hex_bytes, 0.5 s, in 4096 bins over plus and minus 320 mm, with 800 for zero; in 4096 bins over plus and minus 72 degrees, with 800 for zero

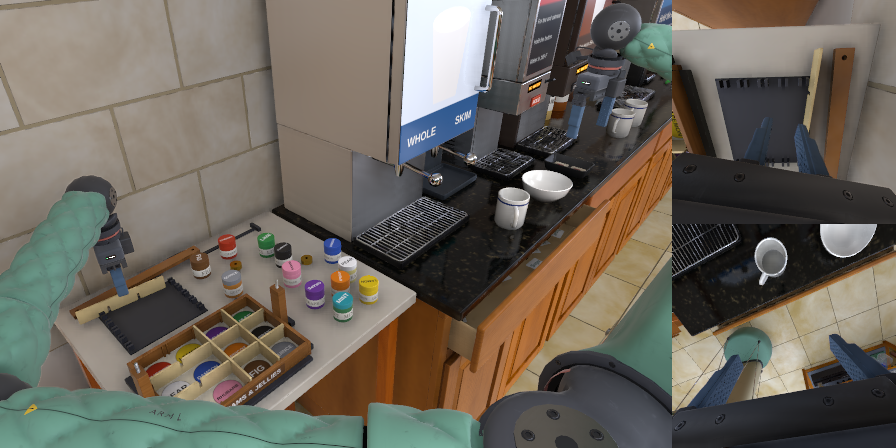R 559 388 1012, 0 100 0, 82 0 58, 110. L -468 631 774, 1 100 0, -51 1 86, 30. Base. Camera 717, -1 53 85, 100 2 0

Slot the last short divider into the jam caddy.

7FD80180080080080000085E8CD7EF80380074ABAD800800801
